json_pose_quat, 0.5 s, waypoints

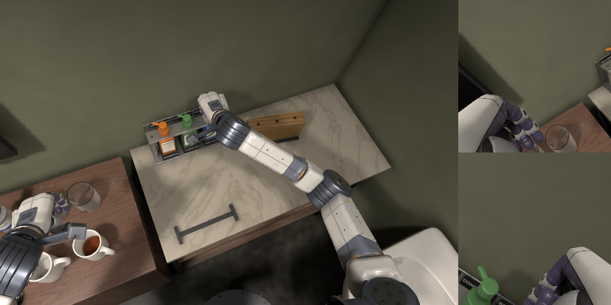R 720 -114 227, 36 -1 -93, 93 -1 36, 0, tips 21 44 80, 17 49 125, 6 43 74, -10 40 66, -22 39 60. L 499 300 347, 7 -11 -99, -100 0 -7, 24, tips 15 -27 124, 21 -66 126, 4 -66 125, -13 -67 121, -28 -69 110. Camera 219 86 1055, 37 -24 -90, -39 -92 8
{"right": {"position": [0.720, -0.114, 0.227], "rotation": [0.132, 0.697, 0.693, 0.129], "gripper": 0.000, "thumb": [0.021, 0.044, 0.080], "index": [0.017, 0.049, 0.125], "middle": [0.006, 0.043, 0.074], "ring": [-0.010, 0.040, 0.066], "little": [-0.022, 0.039, 0.060]}, "left": {"position": [0.499, 0.300, 0.347], "rotation": [0.014, 0.704, -0.707, 0.066], "gripper": 0.024, "thumb": [0.015, -0.027, 0.124], "index": [0.021, -0.066, 0.126], "middle": [0.004, -0.066, 0.125], "ring": [-0.013, -0.067, 0.121], "little": [-0.028, -0.069, 0.110]}}

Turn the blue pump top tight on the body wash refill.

{"right": {"position": [0.712, -0.142, 0.205], "rotation": [0.131, 0.697, 0.693, 0.129], "thumb": [0.021, 0.045, 0.080], "index": [0.017, 0.047, 0.125], "ring": [-0.010, 0.040, 0.067], "little": [-0.022, 0.039, 0.059]}, "left": {"index": [0.021, -0.067, 0.126], "little": [-0.027, -0.069, 0.110]}}
